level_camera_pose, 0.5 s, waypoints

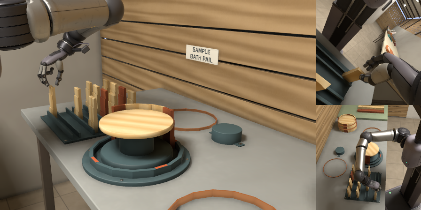R -365 254 1095, -6 100 -4, -85 -7 -52, 20, tips 12 23 104, 20 55 105, 5 55 106, -8 34 55. Base. Camera 380, 0 29 96, 100 0 0
R409563524494600496415493448020t500500500i500500500m500500500r500500500 B500500500

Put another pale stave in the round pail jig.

R408567524494600496416493446020i500499500
